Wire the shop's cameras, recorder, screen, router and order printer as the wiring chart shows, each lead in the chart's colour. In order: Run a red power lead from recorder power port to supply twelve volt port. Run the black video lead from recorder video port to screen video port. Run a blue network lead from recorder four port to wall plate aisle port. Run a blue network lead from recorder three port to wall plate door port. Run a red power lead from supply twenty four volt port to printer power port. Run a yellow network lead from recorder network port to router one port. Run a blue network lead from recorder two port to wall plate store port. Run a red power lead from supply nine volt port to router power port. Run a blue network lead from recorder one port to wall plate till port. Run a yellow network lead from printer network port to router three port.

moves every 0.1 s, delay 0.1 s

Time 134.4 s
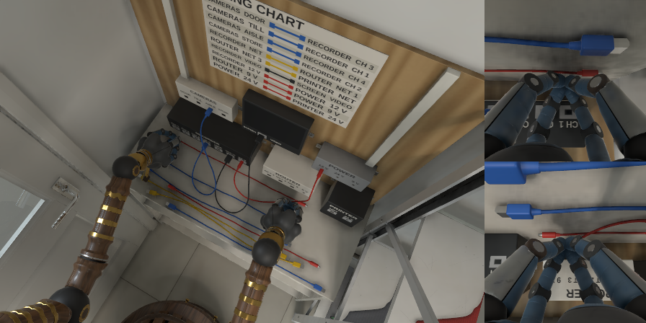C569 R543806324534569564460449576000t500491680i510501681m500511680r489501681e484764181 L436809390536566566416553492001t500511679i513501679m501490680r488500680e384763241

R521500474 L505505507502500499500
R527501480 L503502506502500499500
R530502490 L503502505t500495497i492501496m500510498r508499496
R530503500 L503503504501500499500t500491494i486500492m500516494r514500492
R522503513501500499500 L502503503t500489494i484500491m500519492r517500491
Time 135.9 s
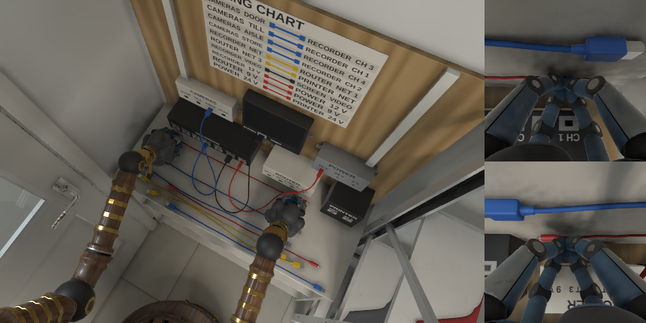C569 R546809332536566567459447574000t500491680i510501682m500511680r489501681e485763186 L437812392533570563414550489000t500509679i511499680m500491683r489500681e387762246

L497502494494500503500
L497502494494500503500
L497502494494500504500
L497502494494500504500
L496502493494500503500
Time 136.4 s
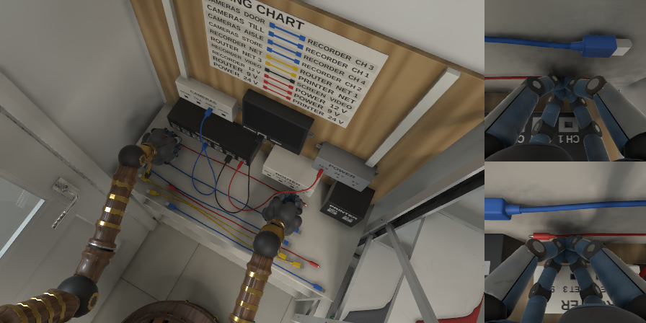C569 R544809333536566567459447574000t500491680i510501682m500511681r489501681e485763187 L436812390529578556412545484000t500509679i510499679m500490683r489500681e389761249

L494502490495500503500
L492502486496500502500
L491503483497500502500
L491501482
L493496487
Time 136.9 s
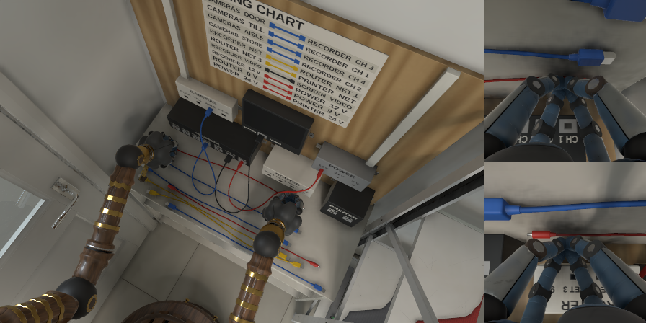C569 R544809333535566567459447574000t500491680i510501682m500511681r489501681e485763187 L433812384526582551410540482000t500509679i510499680m500490683r489500681e389761248

L496489493
L498483496501501499500r519500489
L498482496502501498500
L499489497
L500496498
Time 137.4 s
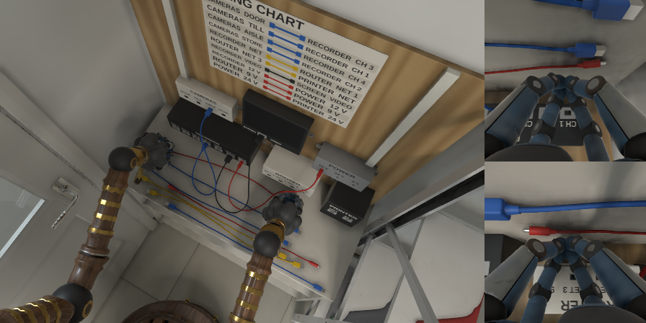C569 R544809333535566567459447574000t500491680i510501682m500511681r489501681e485763187 L431805381528581552411542483000t500509680i511500680m500491683r489500681e386762244

Lm500518486
hold
hold
Lt500495497i493501496m499509494r508501495
Li494501496m499509495
Lt500495497m499509495
